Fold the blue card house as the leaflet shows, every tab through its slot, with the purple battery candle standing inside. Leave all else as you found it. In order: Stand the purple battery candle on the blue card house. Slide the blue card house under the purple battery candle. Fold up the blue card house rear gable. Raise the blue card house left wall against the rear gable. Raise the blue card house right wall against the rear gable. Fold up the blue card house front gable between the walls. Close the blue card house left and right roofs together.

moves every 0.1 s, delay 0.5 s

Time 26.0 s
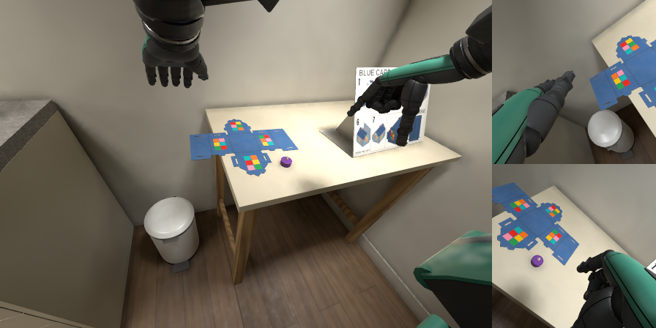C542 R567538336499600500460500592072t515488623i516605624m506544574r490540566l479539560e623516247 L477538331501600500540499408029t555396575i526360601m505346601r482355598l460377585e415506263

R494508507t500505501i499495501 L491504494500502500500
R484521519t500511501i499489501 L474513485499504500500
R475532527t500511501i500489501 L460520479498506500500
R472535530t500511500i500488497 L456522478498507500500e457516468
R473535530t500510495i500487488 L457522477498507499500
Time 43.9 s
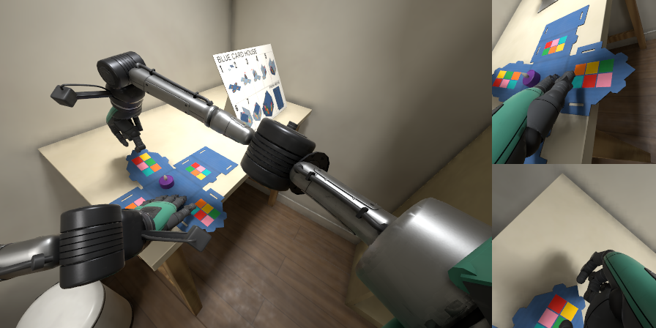C542 R424581353518598487420522556035t515512611i515580612m506544574r490540566l478539560e511540309 L466597298500600495504495400030t556396575i527356597m504347603r482355597l460378586e388544242

Lm498507507
Lm498506507
hold
Lm498507508
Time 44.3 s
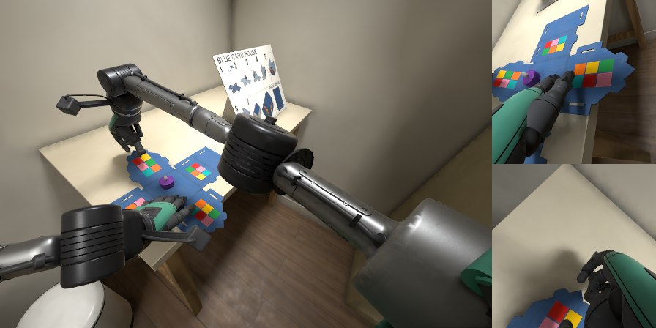C542 R423585355520597486420524555035t515513611i515581612m506544574r490540566l478539560e505538305 L466598298500600494505494400030t556396575i527356597m505347602r482355597l460378586e388545242

R500501500 Lm498507507
hold
Lm499507507
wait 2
R505506504500502500500
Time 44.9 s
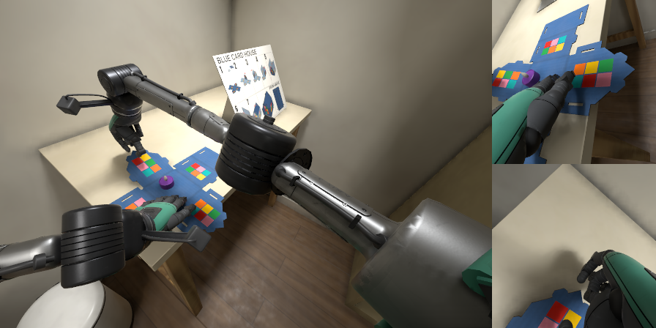C542 R423585355520597486420524555035t515513611i515581612m506544574r490540566l478539560e505538305 L466598298500600494504494400030t556396575i527356597m504347602r482355597l460378586e388545242

R510511505500504500500e517507513
R515511499e530508520 Lm498506507
R518504491500501500500t501503496i501498496e538505522
R517491489502501502500t500502500i501498500 Lm498506507
R514479490504502505500t500506499i501494499m500500497r500501498l501501498 Lm498506506
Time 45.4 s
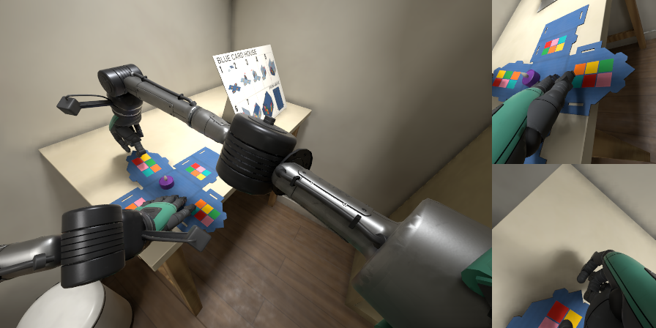C542 R424586355520597486421524556035t515513611i515581612m506544574r490540566l478539560e506539306 L466598298500600494504494400030t556396575i527356597m505347602r482355597l460378586e388545242

R512475492504502506500t500503497i500497497m501500500r500501500l501500500 Lm498505505
R512478493504502506500i499502499m500500501
R512481493504501506500i499504500m500500502r500500501l500500501 Lm498506506
R513482491504501506500t501504499
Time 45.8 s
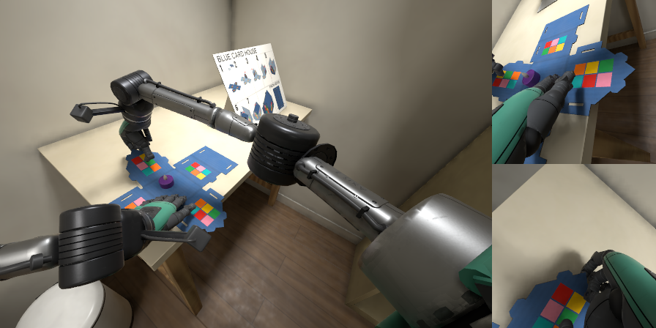C542 R431587352518597487422522559032t516515609i516579610m506544574r490540566l478539560e521540315 L466597298500600494504494400030t556396575i527356597m504347603r482355597l460378586e388544242

R515485489504502505500
R517488489504502505500t501507500 Lm499506506
R518491489503501504500t500506500i500498500e527498503
R517494490502500502500t500500499i501495499m500500499r500500499l500500499
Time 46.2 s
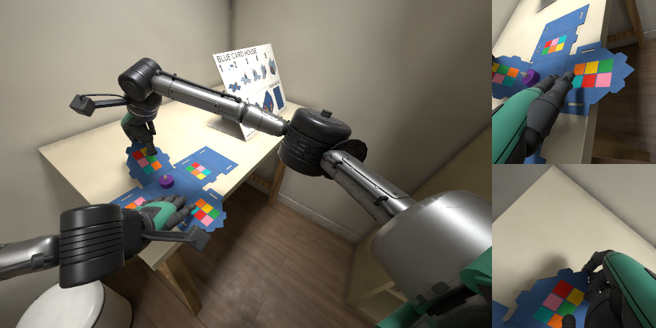C542 R436578349508599494422510562029t516518607i515580610m506544574r490541566l479539560e534540319 L466597298500600494504494400030t556396575i527356597m504346602r482355597l460378586e388544242

R511498494t500502499i502490498m500500497r500500497l500500497
Rt500505498i502487497
Rt500507498m500500497r500500497l501500497 Lm499506507
Rt501508498i501492495m500500497r500500497l501501498
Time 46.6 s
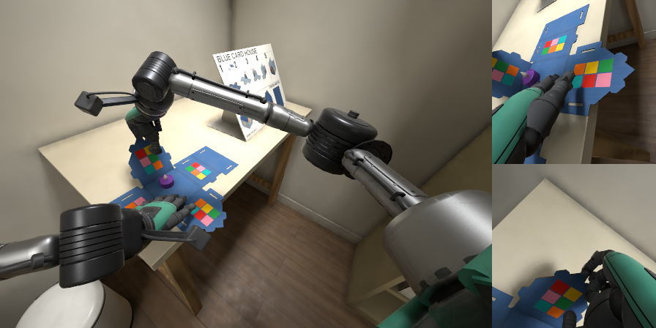C542 R442572345500600499423500564023t517524606i515581611m506544574r490540566l479539560e546540321 L466598298500600494504494400030t556396575i527356597m504347602r482355597l460378586e388544242

Rt501508499i501493496m500500497r500500497l501501498
Rt501506499m500500497r500500497l500500498
Rt501506499i501495499m500500497r500500497l500500498
Rt501506498i501495499m500500497l500500498
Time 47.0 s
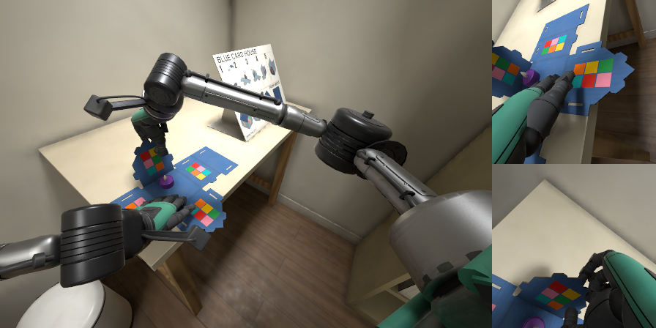C542 R445572343500600500423500564013t517528605i517569608m506544571r490540563l479539557e549540322 L466598298500600494505494400030t556396575i527356597m504346601r482355597l460378586e388544242

Rt501506498i501494499m500500497r500501497l500501498
Rt501505499i501494499m500500497l500501498
Rt500505499i500495499
Rt500504499i500495499m500501498r499501499l500501499
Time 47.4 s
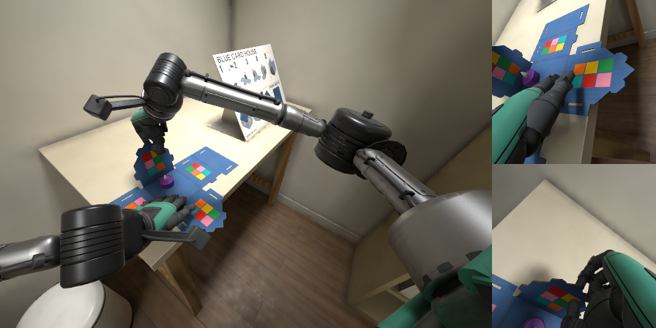C542 R445572343500600500423500564001t518537603i518562605m506544568r490540559l479540554e549540322 L466598298500600494505494400030t556396575i527356597m504346602r482355597l460378586e388544242

Rt500505498i501494498
Rt500506498i501493498r499502499
R500503501 Lm498507507
R500505501t500507497i501492497
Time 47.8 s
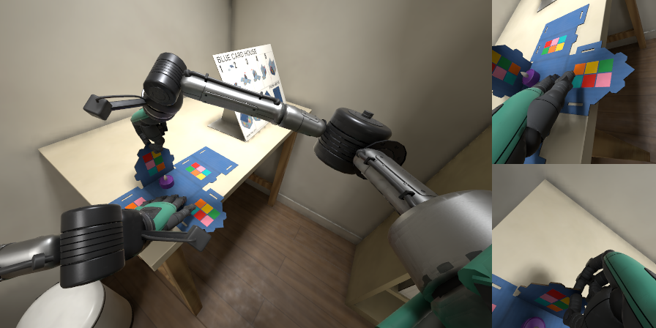C542 R445572343500600500423500564000t519542602i519557604m506544564r491541557l479541552e549540322 L466598298500600494505494400030t556396575i527356597m504346602r482355597l460378586e388544242

R500506501t501507497
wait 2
R503507498 Lm499507507
R506508497 L498502500
R505508498 L498494499
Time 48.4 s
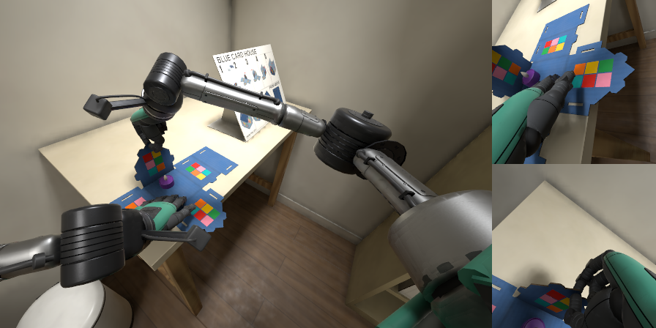C542 R445572343499600500423499564000t518543603i519557606m506545563r490543556l478542551e549540322 L466598298500600494505494400030t556396575i527356597m504347602r482355597l460378586e388545242

R502508500 L495486497496501500500
L481479491495505500500m499505505
L467477484493509500500m500497497
L457479481493512500500m501494494e477482448
L454484481495513500500m501494494e480484441
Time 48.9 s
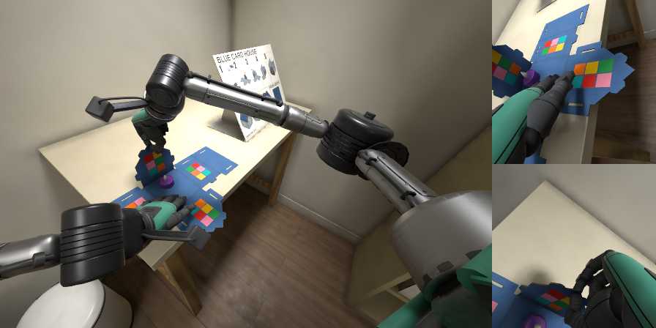C542 R446572342499600501423499564000t518543603i519557605m506545563r490543556l478542551e550540322 L466597298500600493505493400029t556396575i527356597m504349604r482355597l460378586e388544242

L451491483497513500500
L450497484498514501500
L449501485499514501500
L449502485499514500500
